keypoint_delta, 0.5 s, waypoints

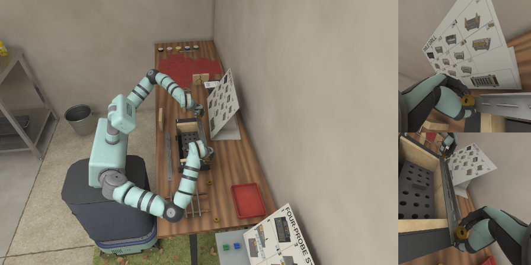R 42 1031 805, -1 100 -1, 66 1 76, 22, tips 11 22 105, 20 57 105, 5 56 105. L -4 1031 1140, -1 100 0, -65 0 -76, 22, tips 14 -23 105, 21 -57 105, 5 -57 106. Base. Camera 2026, 0 72 70, 100 0 0

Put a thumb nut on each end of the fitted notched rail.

R499500501501500537499500464t502504499i500498500m500498500 L499500501502500538500500464t499497499i500502500m500503499 B500500500
